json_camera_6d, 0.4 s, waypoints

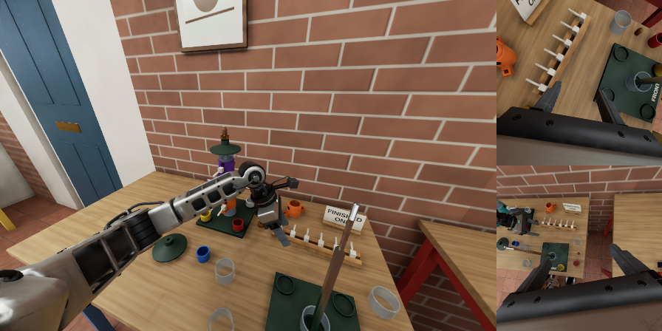R 364 25 96, 3 49 87, 100 3 -5, 110. L 108 194 489, 48 83 30, -16 42 -89, 66. Base. Camera 498, 0 -90 -43
{"right": {"position": [0.364, 0.025, 0.096], "rotation": [0.050, -0.870, 0.490, 0.998, 0.028, -0.053], "gripper": 0.110}, "left": {"position": [0.108, 0.194, 0.489], "rotation": [0.864, -0.378, -0.334, -0.161, 0.420, -0.893], "gripper": 0.066}, "base": [0.000, 0.000, 0.000]}

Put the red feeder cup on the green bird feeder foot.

{"right": {"position": [0.363, 0.026, 0.095], "rotation": [0.050, -0.868, 0.494, 0.998, 0.027, -0.054], "gripper": 0.110}, "left": {"position": [0.107, 0.194, 0.489], "rotation": [0.864, -0.378, -0.334, -0.161, 0.421, -0.893], "gripper": 0.066}, "base": [0.000, 0.000, -0.248]}
